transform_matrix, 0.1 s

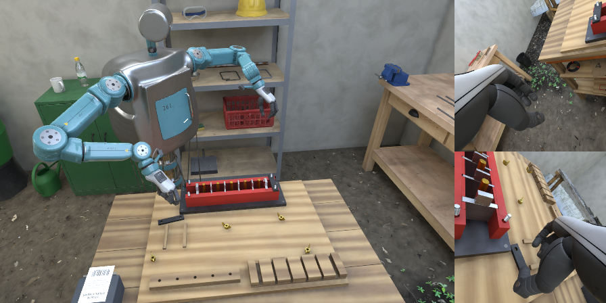R 355 -305 939, 0 0 -100, 100 -8 0, 26, tips 16 18 107, 16 75 107, 6 43 74. L 421 331 1056, 0 0 -100, -100 0 0, 23, tips 15 -28 124, 22 -66 125, 5 -66 125. Base. Camera 1027 -831 1716, -49 67 -56, 82 58 -3
right matrix: 0.084 0.996 -0.004 0.355 0.996 -0.084 0.000 -0.305 0.000 -0.004 -1.000 0.939; gripper: 0.026; thumb: 0.016 0.018 0.107; index: 0.016 0.075 0.107; middle: 0.006 0.043 0.074
left matrix: -0.003 -1.000 0.001 0.421 -1.000 0.003 0.003 0.331 -0.003 -0.001 -1.000 1.056; gripper: 0.023; thumb: 0.015 -0.028 0.124; index: 0.022 -0.066 0.125; middle: 0.005 -0.066 0.125
base: 0.000 0.000 0.000

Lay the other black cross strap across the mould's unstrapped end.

right matrix: 0.247 0.969 -0.003 0.361 0.969 -0.247 -0.003 -0.313 -0.004 -0.002 -1.000 0.923; gripper: 0.027; thumb: 0.016 0.017 0.107; index: 0.016 0.076 0.107; middle: 0.006 0.043 0.075
left gripper: 0.024; thumb: 0.015 -0.028 0.125; middle: 0.005 -0.067 0.125
